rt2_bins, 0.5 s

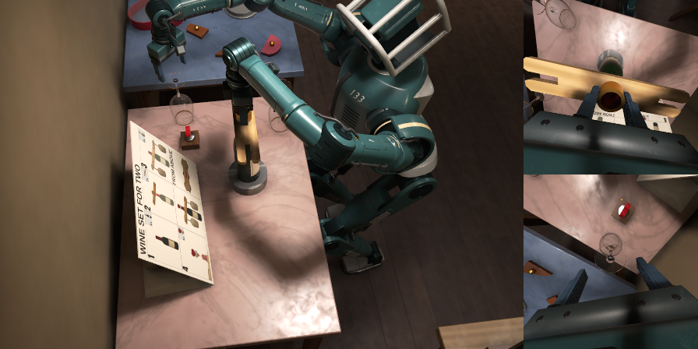R 608 -239 242, 0 0 -100, 76 65 -1, 88. L 434 56 323, 0 0 -100, 9 100 0, 41. Base. Camera 537 874 1291, -10 -54 -84, -98 20 -1

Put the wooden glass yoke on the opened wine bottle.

0 128 128 128 128 128 128 51 128 128 118 128 128 128 182 128 128 128
